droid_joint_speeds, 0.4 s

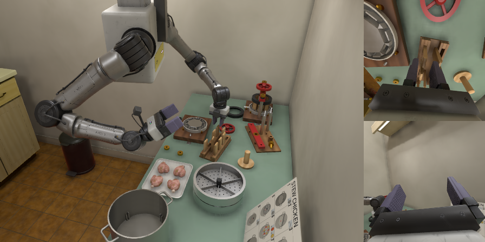R joints -59 10 25 139 -8 44 35, 199 -324 1256, 82 28 49, 28 -96 9, 94. L joints 32 35 -73 105 41 -84 132, 371 141 939, -1 1 -100, 92 -40 -1, 28. Torso joints 665. Base. Camera 308 -1129 1757, -9 84 -54, 99 11 0

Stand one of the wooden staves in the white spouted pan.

[0.00, 0.00, 0.00, 0.00, 0.00, 0.00, 0.00, 0.00, -0.01, -0.02, -0.03, -0.07, -0.02, 0.07, -0.01, 0.71, 0.000, 0.000, 0.000, 0.000]
